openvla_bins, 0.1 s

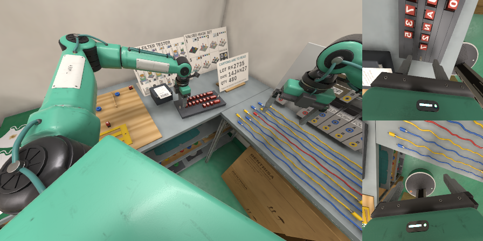R 373 -21 440, 0 63 78, 87 38 -31, 110. L 7 -114 713, 0 63 78, 38 72 -58, 57. Base. Head 29 51. Camera 562, 0 -63 -78

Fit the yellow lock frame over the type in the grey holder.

128 128 128 128 128 128 255 109 135 121 127 128 127 200 128 128 128 128 128
